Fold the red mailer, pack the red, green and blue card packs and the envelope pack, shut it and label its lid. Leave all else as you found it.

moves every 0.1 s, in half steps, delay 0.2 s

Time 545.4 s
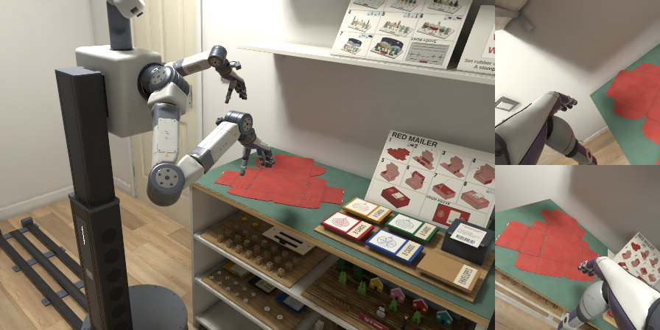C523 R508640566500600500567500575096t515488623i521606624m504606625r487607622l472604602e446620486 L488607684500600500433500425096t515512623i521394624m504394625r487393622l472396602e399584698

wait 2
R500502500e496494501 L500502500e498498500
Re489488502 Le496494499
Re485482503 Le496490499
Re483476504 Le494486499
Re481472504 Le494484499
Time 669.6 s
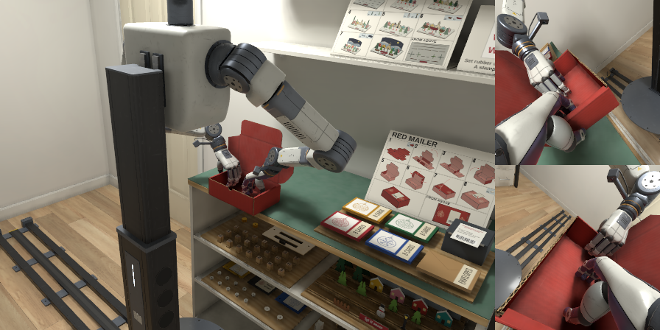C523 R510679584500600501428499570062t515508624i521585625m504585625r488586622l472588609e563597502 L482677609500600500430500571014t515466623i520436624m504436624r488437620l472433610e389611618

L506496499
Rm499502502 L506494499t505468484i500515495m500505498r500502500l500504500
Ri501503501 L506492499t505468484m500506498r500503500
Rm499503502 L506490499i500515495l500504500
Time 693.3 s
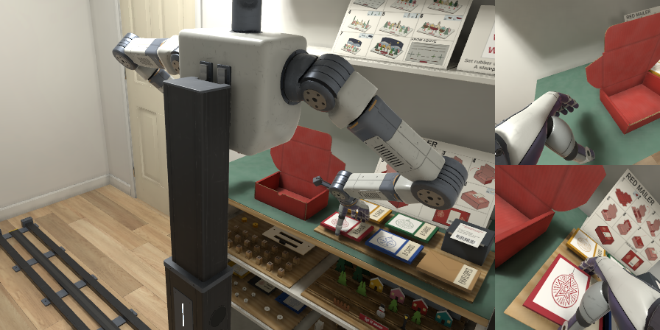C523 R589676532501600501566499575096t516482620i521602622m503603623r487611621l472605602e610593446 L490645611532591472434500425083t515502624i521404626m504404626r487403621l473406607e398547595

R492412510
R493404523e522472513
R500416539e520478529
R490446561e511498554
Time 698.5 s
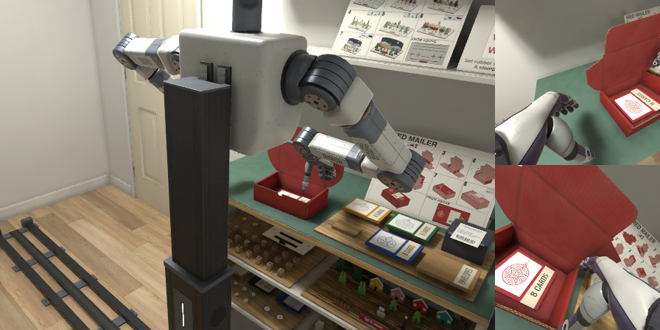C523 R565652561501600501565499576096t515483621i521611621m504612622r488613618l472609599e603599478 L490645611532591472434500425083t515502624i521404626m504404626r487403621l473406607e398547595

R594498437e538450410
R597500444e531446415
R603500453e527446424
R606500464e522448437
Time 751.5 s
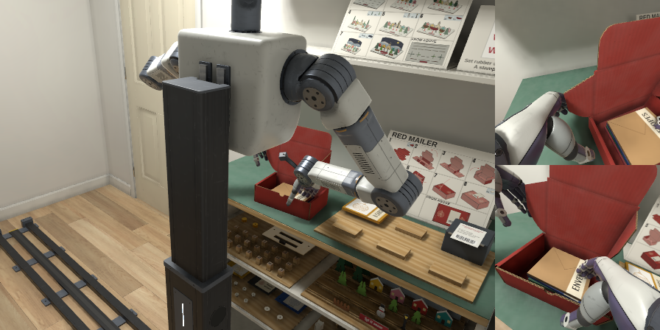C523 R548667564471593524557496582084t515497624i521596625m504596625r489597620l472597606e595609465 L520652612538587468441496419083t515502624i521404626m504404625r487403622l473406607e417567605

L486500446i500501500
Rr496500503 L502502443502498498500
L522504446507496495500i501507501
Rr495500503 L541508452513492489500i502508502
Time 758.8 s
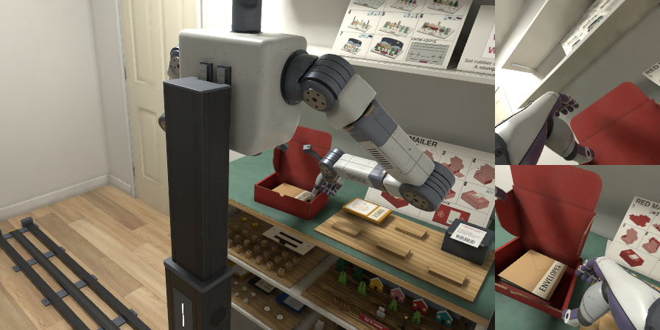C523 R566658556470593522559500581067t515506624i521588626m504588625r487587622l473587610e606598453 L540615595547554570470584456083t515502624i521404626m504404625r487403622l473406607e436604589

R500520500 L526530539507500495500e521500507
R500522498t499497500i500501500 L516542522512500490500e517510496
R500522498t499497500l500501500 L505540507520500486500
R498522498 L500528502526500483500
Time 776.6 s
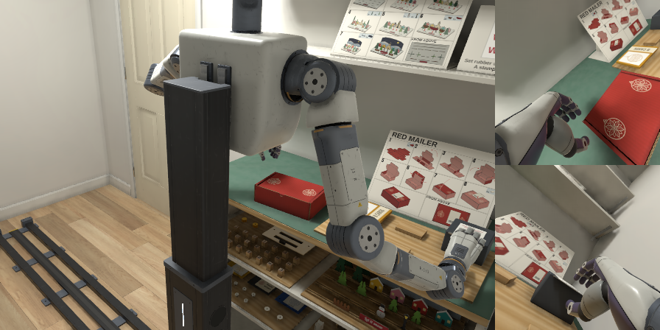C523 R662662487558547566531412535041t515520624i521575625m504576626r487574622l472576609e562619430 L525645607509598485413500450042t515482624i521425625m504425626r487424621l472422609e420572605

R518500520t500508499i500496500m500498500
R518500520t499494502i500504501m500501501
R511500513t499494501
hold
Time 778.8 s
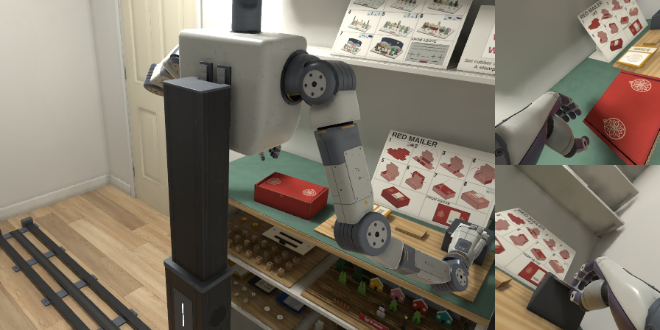C523 R667662493558547566531412535002t517543623i522559623m504559622r487573622l472575609e567619434 L525645607509598485413500450042t515482624i521425625m504425626r487424621l472422609e420572605

Rt501510496m501494498
Rt501514495m500493497
Rt500517493
hold
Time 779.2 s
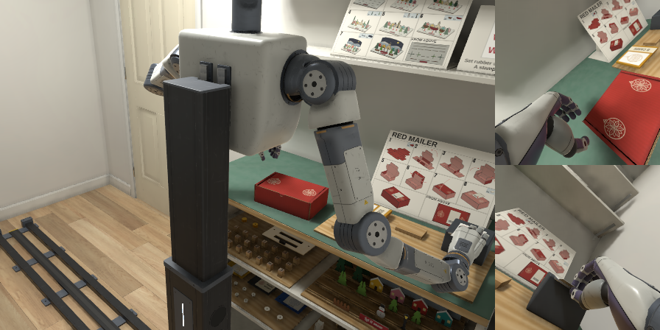C523 R667661493558547566531412535000t518544623i521557622m505557621r487573622l472575609e567619434 L524645607509598485413500450042t515482624i521425625m504425626r487424621l472422609e420572605

Rt500517493
R498496498 Lt500495500i500505500m500506500r500505500l500505500
R493484492
R490476488 Li500505500m500506500r500505500
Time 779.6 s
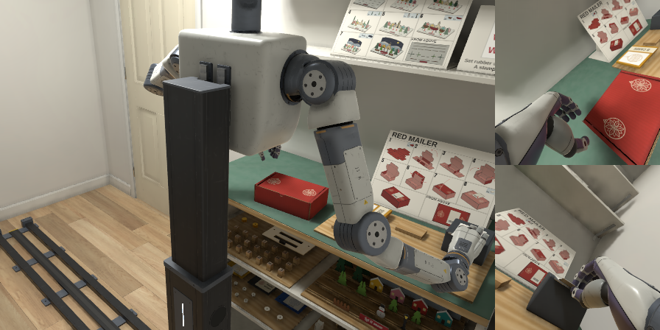C523 R667661493558547566531412535000t517546623i521558623m504558622r487573622l472575609e567619434 L524645607509598485413500450042t515481624i521425625m504425626r487424621l472422609e420572605

R487472485t498502497 Lt500496500i500505500m500506500r500505500l500505500
R478462481506500493500t496500497m500495497 Lt500496500i500505500m500506500r500505500l500505500
R461446471516500485500t496498498 Li500505500m500506500r500505500l501505500
R444438477518498484500t496504496 Lt500496500i500505500m500506500r500505500l501506500
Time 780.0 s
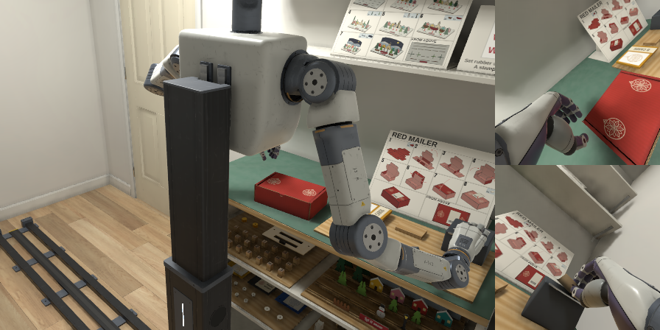C523 R664656490558547566531412535000t517546622i521558623m504555621r487573622l472575609e563619430 L525645607509598485413500450028t515476624i521432625m504433626r487431621l472429609e420572605

R426440502513498489500t498510495m500497499 Lt500496500i500505500m500506500r500505500l500506500
R415452530t499514495m500496499 Lt500496500i500505500m500506499r500505500l500505500
R411468548 Lt500496500i500505500m500506499r500505500l500505500
R413482558502498498500t501507500 Lt500496500i500505500m500506500r500505500l500506500
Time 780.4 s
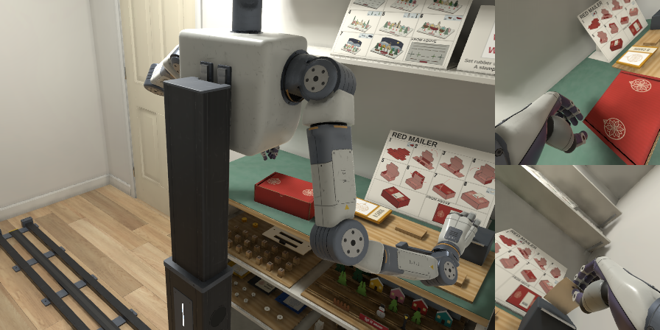C523 R652644489562535571523406527000t513543621i521556622m504554620r487573622l472575609e551619425 L525645607509598485413500450017t515471624i521438625m504441626r487437621l472436609e420572605

R414494565502496498500e431506524 Lt500495500i500505500r500505500l500506500
R415500569502494500500t502508499e434504528 Lt500495500i500505500m500504500r500505500l500506500
R415502569t503513496e439500525 Lt500495500i500506500r500505500l500505500
R415502569500496500500t504517492e450496511 Lt500495500i500505500r500505500
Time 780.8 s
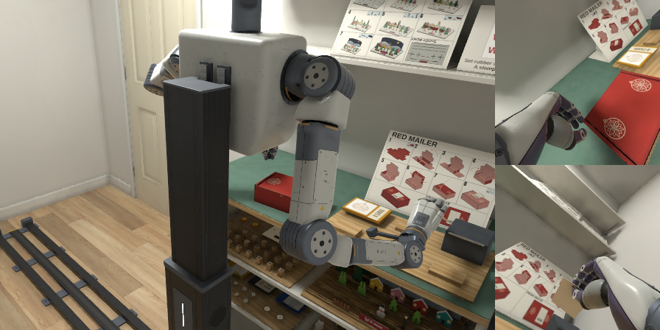C523 R634641500561534572522406526000t514544623i521557622m503554621r487573622l472575609e535619426 L524645607509598485413500450006t515466624i521444626m504447626r487443621l472443609e420572605

R415502567500496500500t504516493e461494501 Lt500495500
R415502567500494500500e465492502 Lt500495500
R417500568e466492507 Lt500497499i500503499m500501500
R417500568500496500500e466494513 L509500496502502500500t502485494i499509496m500504498
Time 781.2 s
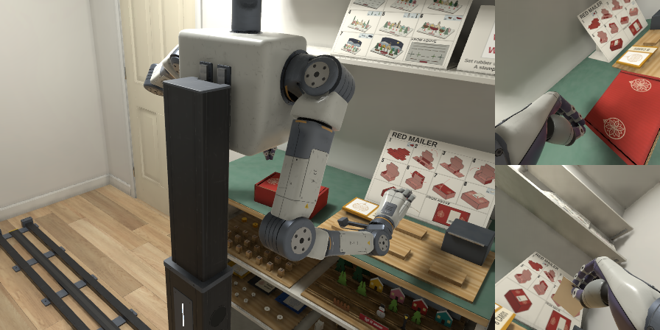C523 R616641514559534573521406527000t515546623i521558623m503554621r487573622l472575609e524619429 L524645607509598485413500450000t515461625i521449626m504449625r487449622l472447609e420572605

R415502567500496500500e463496518 L523500487503506503500t503473487i498516493m500508496
R415502567500494500500e470496516 L535500479505508503500t503479491i499512495m500505497e535518510
R415502569e484496509 L540500478507510504500t502490496i498507497m500502499
R417500568500496500500e493498505 L542500479508510502500t500504501i496499500m501499500
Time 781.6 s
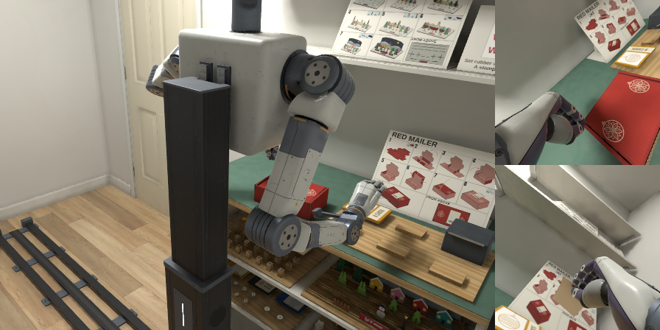C523 R599641528557534574521406527000t515546623i521558623m503554621r487573622l472575609e516617432 L527645605507599486412500452000t515454622i525451625m504452624r487449621l472447609e421574605

R418502566500496500500e496502507 L540500478506510501500t501505501i498500500m501500500
R415504567500496500500e499504512 L538502478505512503500t501504501i500501500
R415506569500496500500e502506519 L538500478507512504500m499500500
R415508569e503508523 L540500478508510502500
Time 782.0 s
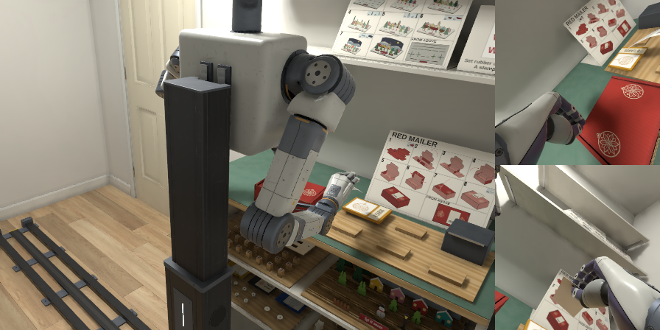C523 R582642542555534576520406528000t515546623i521558623m503554621r487573622l472575609e513617434 L535645601505599490409500459000t514455622i522449626m504450625r487449621l472447609e429578607

R415510567e504510530 L540502478506510501500t500502500
R414512565500498500500e505512534 L540502478505510503500i500501500m500499501
R414514565e507514541 L540500478507510504500t500503500
R415516567e510516545 L540500478508510502500
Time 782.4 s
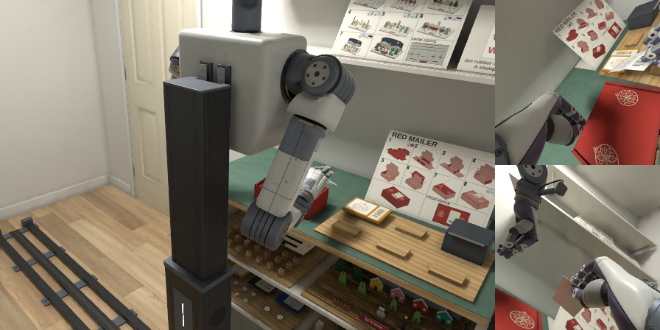C523 R564643556555534576520406528000t515546623i521558623m503554621r487573622l472575609e513618439 L543645597502600495406500466000t513455622i522450626m503450625r487449621l472447609e438582608

R416516565e513514552 L540500478506510501500
R433512551e511510543 L531500482506508501500i500499500
R465506527
L502500498500502500500
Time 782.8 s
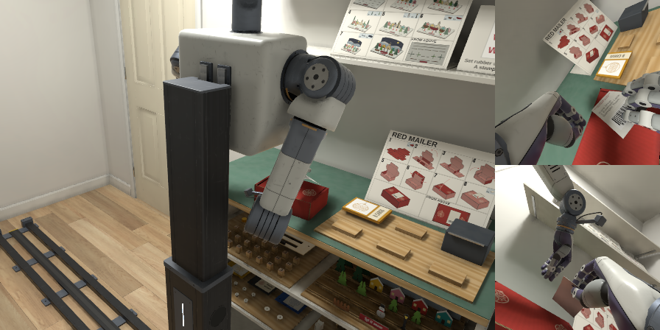C523 R547646569554534577520406528000t515546623i521558623m503554621r487573622l472575609e514621448 L551645592500600499404500473000t513457622i522451625m503449626r487449621l472447609e447585608

Lm500501500
L500500500m500501499
hold
Li501497501m501501499
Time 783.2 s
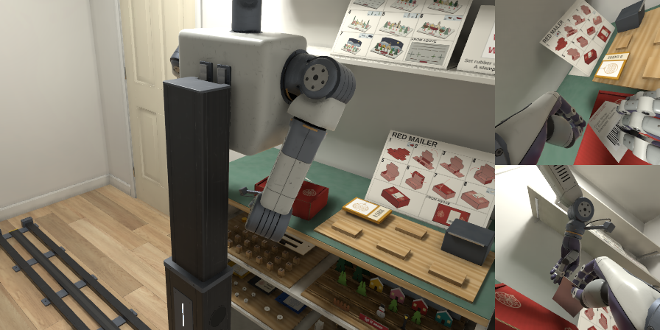C523 R544647571554534577519406528000t515546623i521558623m503554621r487573622l472575609e515622451 L552645592500600500403500474000t512458622i522453625m503449626r487449621l472447609e449586608

R500500500500498500500
R502500498498490498500e532508485
R503502497497480495500e559514472
R505502497495474495500
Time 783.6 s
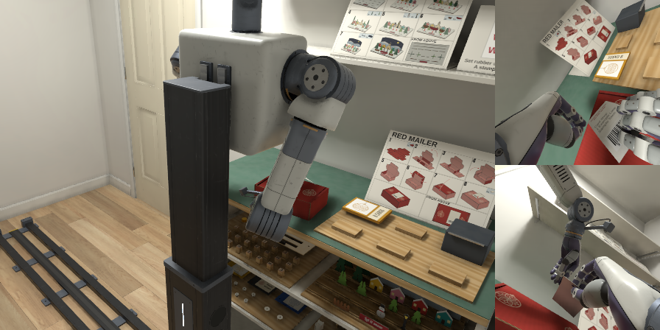C523 R544647571553534577519406529000t515546623i521558623m503554621r487573622l472575609e515622451 L552645592500600500403500474000t512458622i523452625m504450625r487449621l472447609e449586608

R505502497493472494500
R504500499495472495500
R504502499495472495500
R504506499495476495500
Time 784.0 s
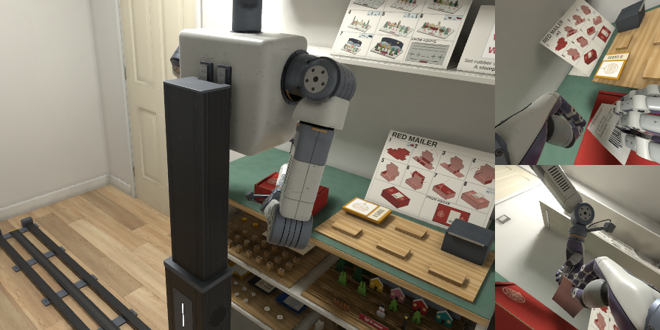C523 R545647571540536584510407535000t515546623i521558623m503554621r487573622l472575609e527624445 L553645592500600500403500474000t513458622i523452625m504450625r487449621l472447609e449586608

R504508499495480495500
R502508500497488497500
R500504500500494500500
hold
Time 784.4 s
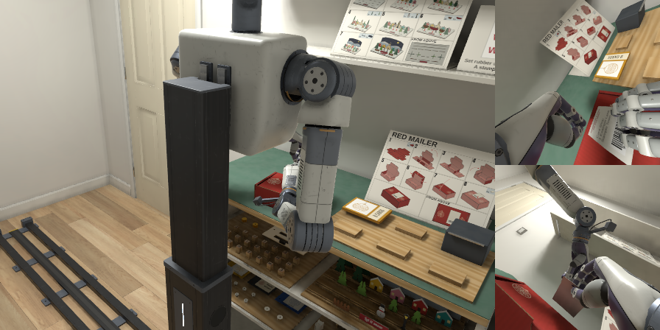C523 R545648571528537589501408539000t515546623i521558623m503554621r487573622l472575609e539625442 L552645592500600500403500474000t513458622i523451625m504450625r487449621l472447609e449586608

hold
R500500500 Li500498500
Lt501500500
hold
R500504500 L503504497
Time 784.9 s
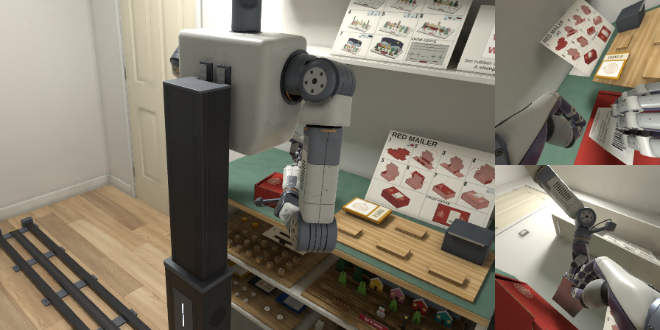C523 R545649571526537589500408538000t515546623i521558623m503554621r487573622l472575609e541625442 L552645592500600500403500474000t513458622i522452625m504450625r487449621l472447609e449586608

R500512500 L504514491
R500516502 L507522487
R500518502 L509526486
R500520500 L509526486
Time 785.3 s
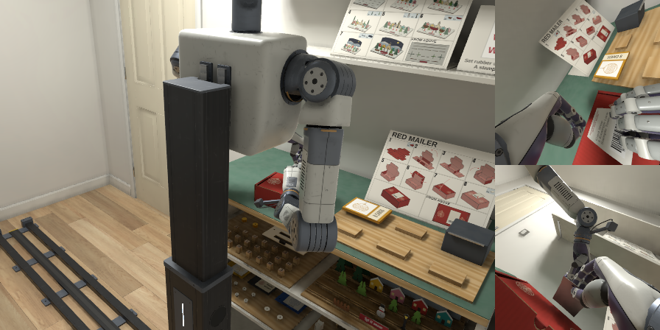C523 R545650571526537589500408538000t515546623i521558623m503554621r487573622l472575609e541625443 L553647591500600500403500474000t513458622i522452625m504450625r487449621l472447609e450586608

R500520500 L507524485
R500520500 L507524485
R500520500 L507524485
R500516500 L507524489
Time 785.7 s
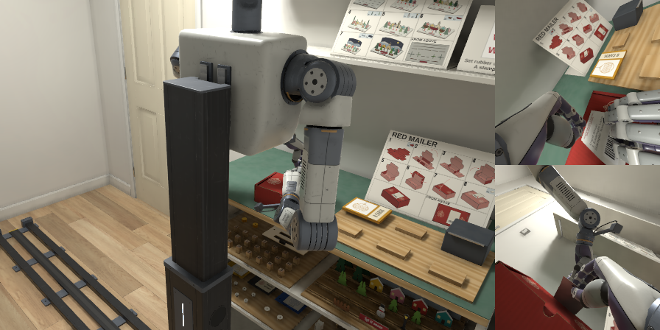C523 R545654571526537589500408538000t515546623i521558623m503554621r487573622l472575609e542625444 L555652588500600500403500474000t513458622i522452625m504450625r487449621l472447609e452590606

R500508500 L504524493
R500502500498500500500 L499524496
L497526497
L497524497t501500500
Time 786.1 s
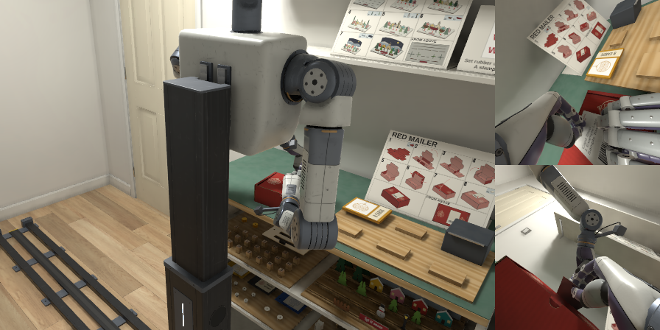C523 R545657571526537589501408538000t515546623i521558623m503554621r487573622l472575609e542626446 L556657586500600500403500474000t513458622i522452625m504450625r487449621l472447609e454593603

L498524498
L500518500
L500512500
Li501496501
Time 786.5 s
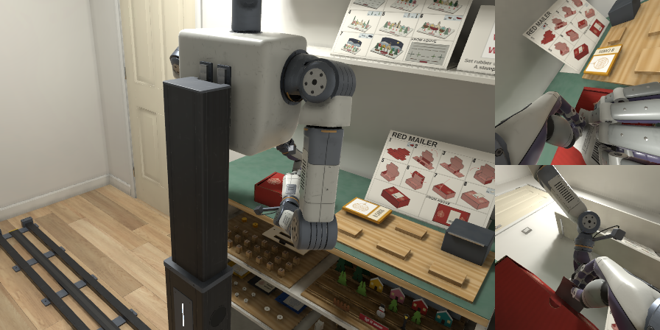C523 R545657571526538589500408539000t515546623i521558623m503554621r487573622l472575609e542626445 L556661586501600500403501474000t513459622i522452625m504451624r487449621l472447609e453595602

L498510500500500502500
R500500500 Lt503486495i500503498m500503499
Rt498490502i500504500m500505501 Lt505473487i498511494m500506497
R500500500t500492501i499504500m501504500 Lt506466482i498515492m501508496
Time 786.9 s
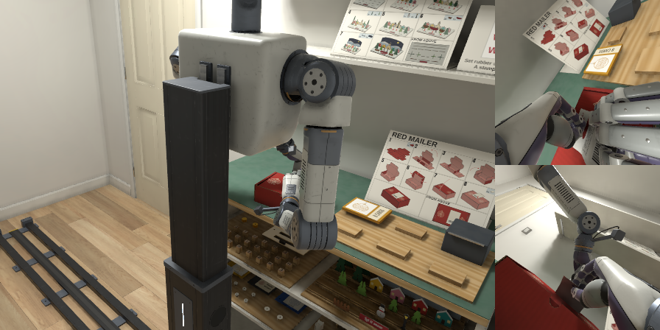C523 R545657571526538589500408539000t515546623i521558623m503554621r487573622l472575609e542626446 L556662586501600500403501474000t513459622i522453624m504451624r487449621l472447609e454595602

Rt500493500i498504500m501505500 Li497513492m501508496
Rt500494499i499504499m500504499
Rt499492500i500504500m499505500 Lt507472484i499514492
Rt498488501i501504500m499506501
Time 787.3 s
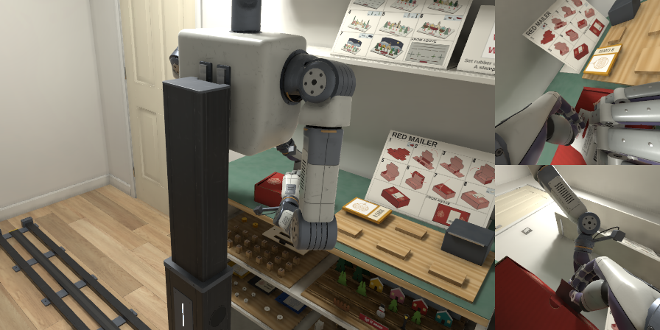C523 R544657571526538589500408539007t515539623i520562623m504559621r487573622l472575609e542626445 L556662585500600500403501474000t512452621i520455623m504450624r487449621l472447609e454595602

Rt497488502i501504499m499507501
Rt497494502i501504499m500507501 Lt508473484i498515492
Rt498504501i500504499m500507501 Lt506480489i499511495m501507498
Rt498504501i500506500m500506501 Lt504487493i500506497m501505499
